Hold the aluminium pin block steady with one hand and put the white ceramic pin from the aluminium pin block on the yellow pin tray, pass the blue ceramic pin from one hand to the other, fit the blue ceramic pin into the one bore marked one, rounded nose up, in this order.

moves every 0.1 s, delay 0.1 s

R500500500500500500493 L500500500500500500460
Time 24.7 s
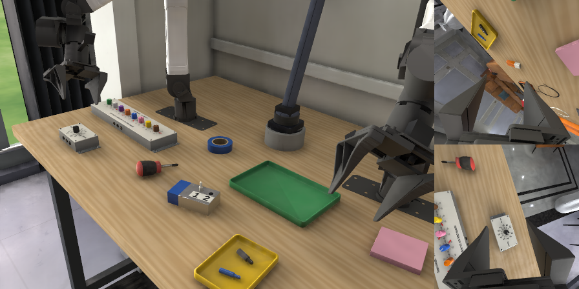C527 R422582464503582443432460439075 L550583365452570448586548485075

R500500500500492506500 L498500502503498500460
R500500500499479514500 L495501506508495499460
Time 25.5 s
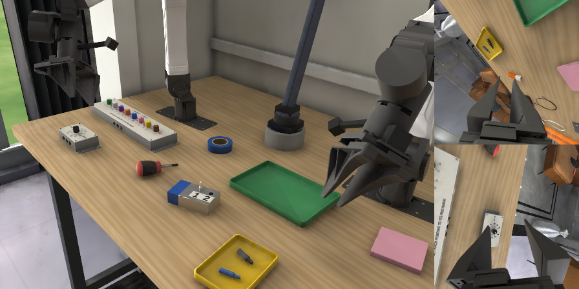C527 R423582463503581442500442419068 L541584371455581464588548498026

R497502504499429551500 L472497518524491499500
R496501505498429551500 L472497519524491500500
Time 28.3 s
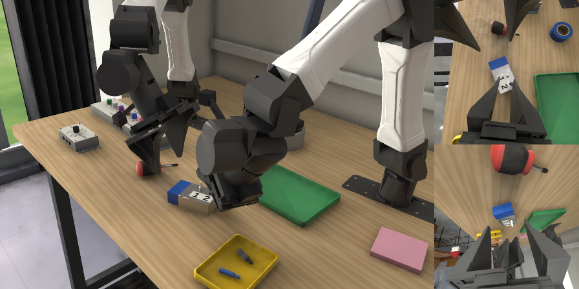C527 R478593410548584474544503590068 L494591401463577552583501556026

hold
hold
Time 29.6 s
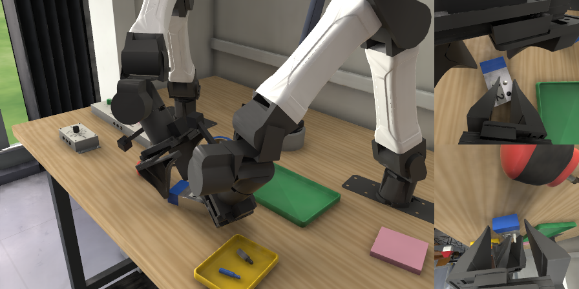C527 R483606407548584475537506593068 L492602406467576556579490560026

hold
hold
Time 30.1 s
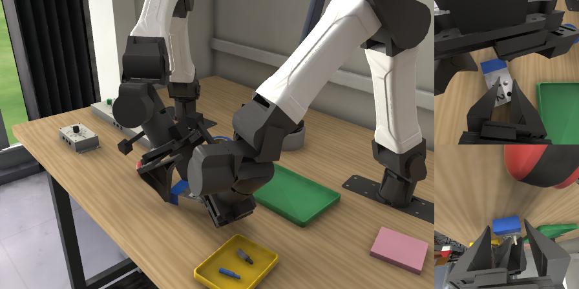C527 R483606406548584475536507593068 L492602406467576556579490560026

hold
hold
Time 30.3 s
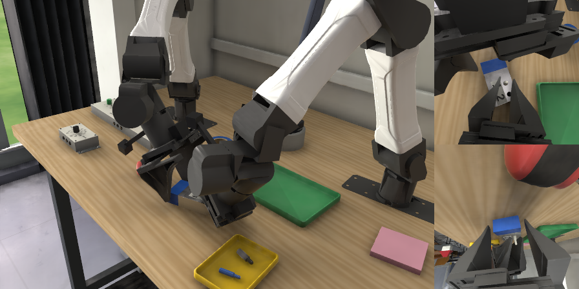C527 R483606406548584475536507593050 L492602406467576556579490560007

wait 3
R501511503502498502490 L499495506503500500500
L497485505502500501500
L497479504
L497474504
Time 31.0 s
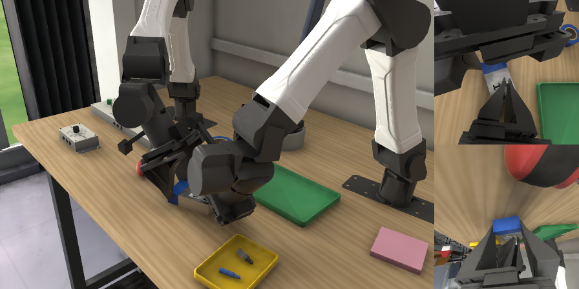C527 R483606406548584475536507593050 L492602406467576556579490560007

L497470504
L497467505
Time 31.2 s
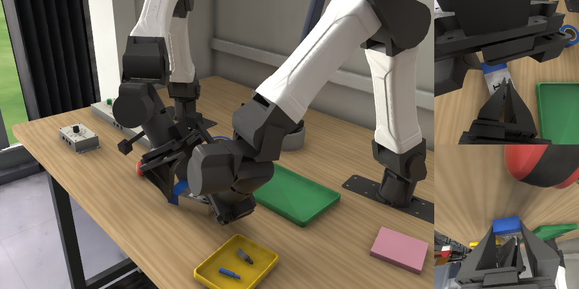C527 R483606406548584475536507593050 L492601406467576557579489560007

L496466504501501504500
R499511503502499502500 L494463504
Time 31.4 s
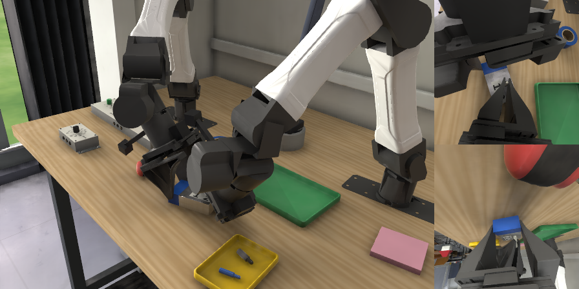C527 R483606406548584475536507593050 L492600406469576557579487560007

L492463503
R497512503
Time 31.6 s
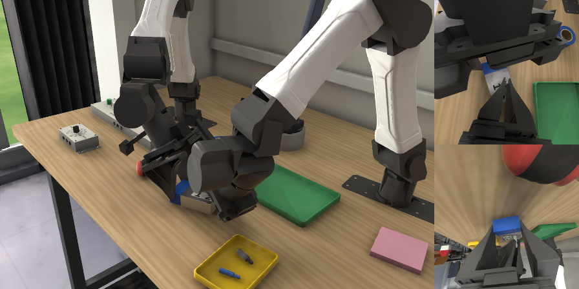C527 R484606406549583475536507593050 L493599406470577557578486560007

hold
hold
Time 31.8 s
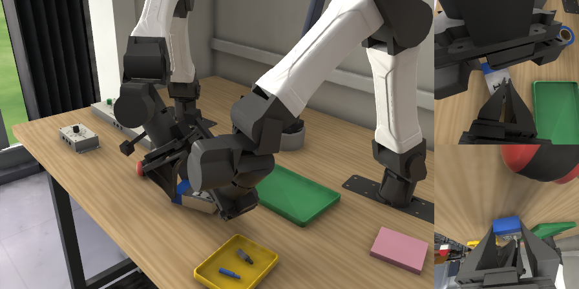C527 R484606406550583475536507593050 L493599406471577556578485560007

L496467499500501508500
L504468492500501507500
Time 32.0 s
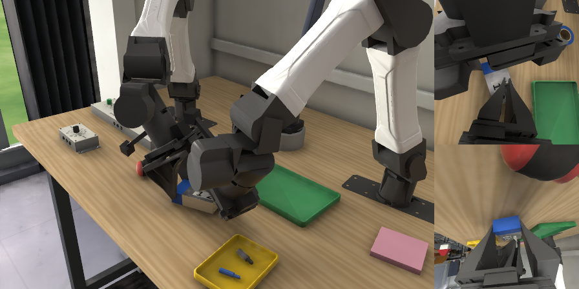C527 R485606406550583475535507593050 L494599406471577556578485560007

L516470477499497506500
L528473462498492506500
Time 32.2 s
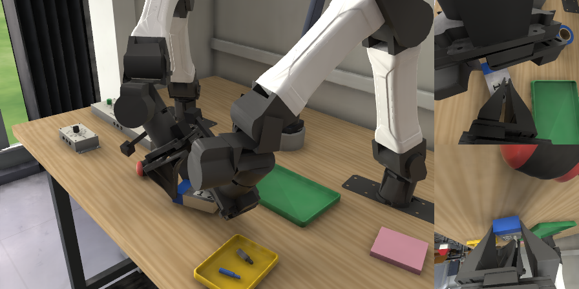C527 R485606406550583475535508593050 L495596404469577556578487561007

L540480445497485504500
L549492436497481501500
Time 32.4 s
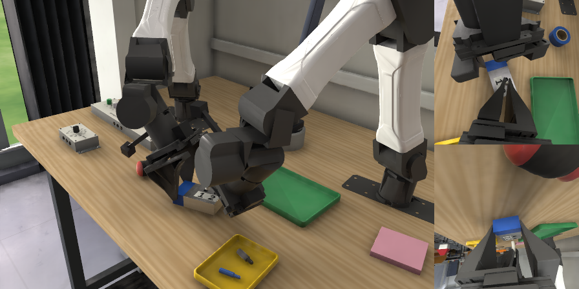C527 R485606406550583475535508593050 L497593396463577552575491566007

L551501439499479499500
L547504441498477499500
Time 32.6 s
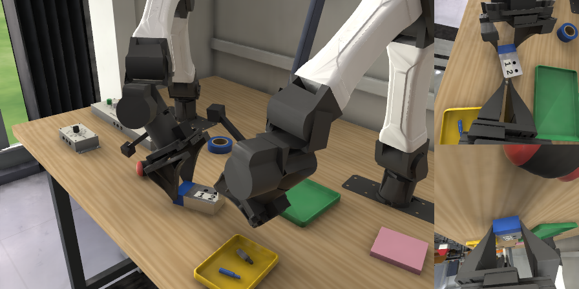C527 R485606406550583475535508593050 L506594384457577547564490576007

L539501444497476500500
L532497447495474501500
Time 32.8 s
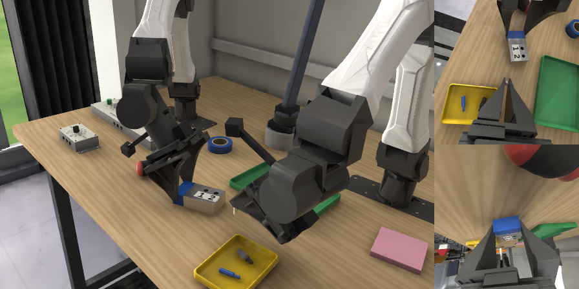C527 R485606406550583475535508593050 L510594378453577543556489582007

L522496453494474502500
L514499459495475502500
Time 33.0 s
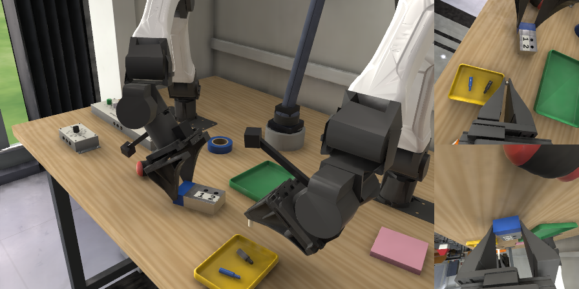C527 R485606406550583475535508593050 L514594371448578536547490588007

L510508468496478501500
L508518476498482500500
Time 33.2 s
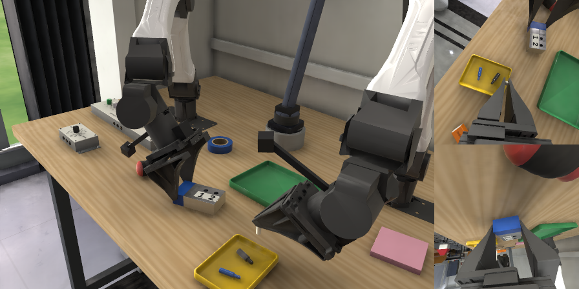C527 R485606406550583475535508593050 L516594367444577530538492592007

L506524484499487499500
L506525491501491498500
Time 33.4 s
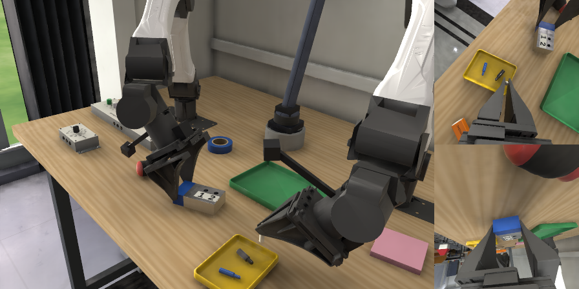C527 R485606406550583475535508593050 L517597365442577526531491595007

L504519493
hold
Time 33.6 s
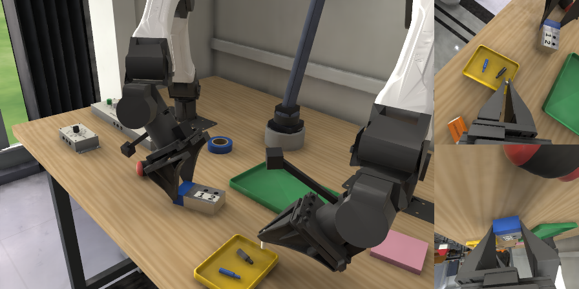C527 R485606406550583475535508593050 L517599364442577525529491595007

hold
hold
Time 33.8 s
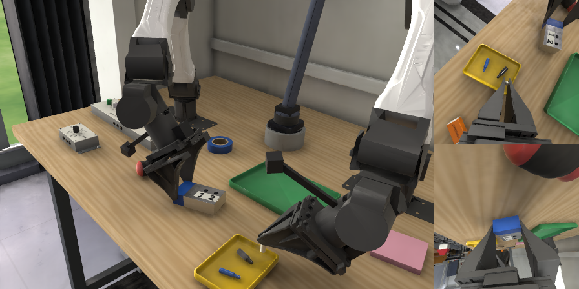C527 R485606406550583475535508593050 L517599364441577524529492595007

hold
hold
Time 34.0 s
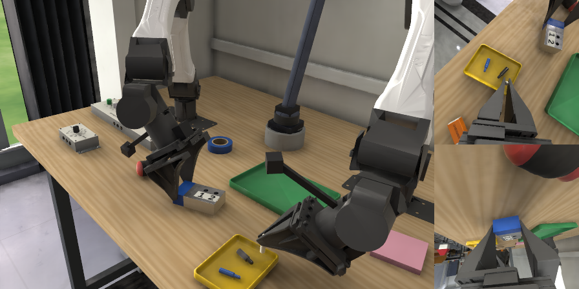C527 R485606406550583475535508593050 L517599364441577524529492595007

L502512499502499499500
L501514500502500501500
L501518502504501502500
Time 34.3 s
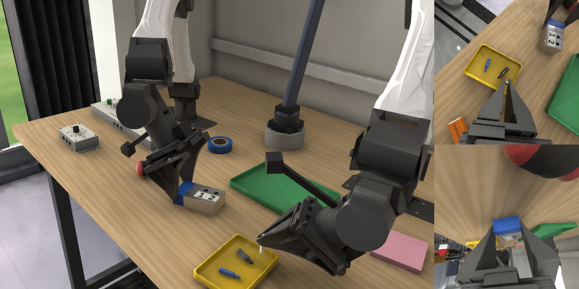C527 R485606406550583475535508593050 L517600364441577524529492595007

L501519504
L501514504504501502500
